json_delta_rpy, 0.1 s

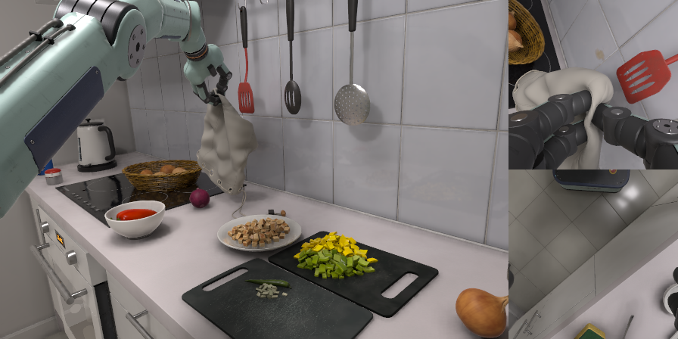R 530 35 239, 0 0 -100, 0 100 0, 152, tips 0 -92 177, 15 90 178, -15 90 178. L 196 1119 347, 11 78 -62, 73 36 59, 0, tips 0 8 177, 15 -7 179, -15 -7 178. Camera 373 46 389, -8 97 -25, 100 6 -6

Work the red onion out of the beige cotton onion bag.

{}
